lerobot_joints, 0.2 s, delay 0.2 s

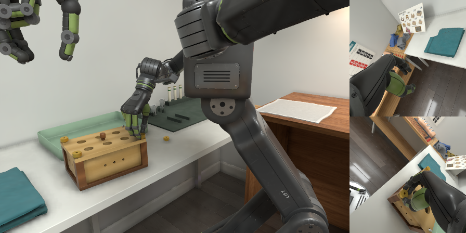R joints 52 29 -81 133 43 -70 26, 267 35 884, -1 0 -100, 31 95 0, 15, tips 12 32 123, 24 64 125, 6 60 123, -10 41 57, -22 41 52. L joints 73 138 -45 128 110 -72 19, 208 482 1176, 1 0 -100, -94 -33 -1, 34, tips 15 -22 124, 23 -71 125, 7 -71 125, -10 -41 66, -21 -39 60. Torso joints 435. Base. Camera -26 768 1192, 22 -92 -31, -97 -22 -3
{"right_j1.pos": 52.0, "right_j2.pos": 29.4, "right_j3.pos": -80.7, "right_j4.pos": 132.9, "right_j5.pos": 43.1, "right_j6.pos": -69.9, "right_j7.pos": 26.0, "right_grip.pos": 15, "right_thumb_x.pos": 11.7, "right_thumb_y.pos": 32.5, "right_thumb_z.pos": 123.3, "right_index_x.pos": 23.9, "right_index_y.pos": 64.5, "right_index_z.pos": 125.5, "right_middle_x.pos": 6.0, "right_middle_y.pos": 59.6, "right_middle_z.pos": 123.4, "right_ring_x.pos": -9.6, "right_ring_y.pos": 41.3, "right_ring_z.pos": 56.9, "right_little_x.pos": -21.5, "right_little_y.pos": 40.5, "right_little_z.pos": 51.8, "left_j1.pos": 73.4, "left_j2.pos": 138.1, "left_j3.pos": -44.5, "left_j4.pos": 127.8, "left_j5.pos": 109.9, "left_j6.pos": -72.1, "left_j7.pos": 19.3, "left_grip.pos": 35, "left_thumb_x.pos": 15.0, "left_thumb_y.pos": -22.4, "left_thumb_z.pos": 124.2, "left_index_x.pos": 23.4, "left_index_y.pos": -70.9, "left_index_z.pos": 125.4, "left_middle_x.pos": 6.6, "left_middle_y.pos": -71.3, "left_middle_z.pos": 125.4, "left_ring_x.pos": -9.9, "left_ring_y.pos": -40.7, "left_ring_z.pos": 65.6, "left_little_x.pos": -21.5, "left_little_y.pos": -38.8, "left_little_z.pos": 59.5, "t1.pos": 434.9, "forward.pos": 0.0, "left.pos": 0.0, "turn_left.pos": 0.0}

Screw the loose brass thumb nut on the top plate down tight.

{"right_j1.pos": 49.9, "right_j2.pos": 28.0, "right_j3.pos": -80.7, "right_j4.pos": 134.7, "right_j5.pos": 36.6, "right_j6.pos": -74.6, "right_j7.pos": 33.4, "right_grip.pos": 0, "right_thumb_x.pos": 20.7, "right_thumb_y.pos": 47.5, "right_thumb_z.pos": 119.3, "right_index_x.pos": 21.9, "right_index_y.pos": 51.9, "right_index_z.pos": 121.8, "right_middle_x.pos": 6.1, "right_middle_y.pos": 57.3, "right_middle_z.pos": 122.9, "right_ring_x.pos": -10.3, "right_ring_y.pos": 42.8, "right_ring_z.pos": 55.5, "right_little_x.pos": -21.7, "right_little_y.pos": 41.9, "right_little_z.pos": 50.5, "left_j1.pos": 73.4, "left_j2.pos": 138.2, "left_j3.pos": -44.5, "left_j4.pos": 127.8, "left_j5.pos": 109.9, "left_j6.pos": -72.1, "left_j7.pos": 19.4, "left_grip.pos": 35, "left_thumb_x.pos": 14.9, "left_thumb_y.pos": -22.1, "left_thumb_z.pos": 124.2, "left_index_x.pos": 23.4, "left_index_y.pos": -70.9, "left_index_z.pos": 125.4, "left_middle_x.pos": 6.5, "left_middle_y.pos": -71.3, "left_middle_z.pos": 125.4, "left_ring_x.pos": -10.0, "left_ring_y.pos": -40.7, "left_ring_z.pos": 65.2, "left_little_x.pos": -21.5, "left_little_y.pos": -38.9, "left_little_z.pos": 59.6, "t1.pos": 434.9, "forward.pos": 0.0, "left.pos": -0.1, "turn_left.pos": 0.0}
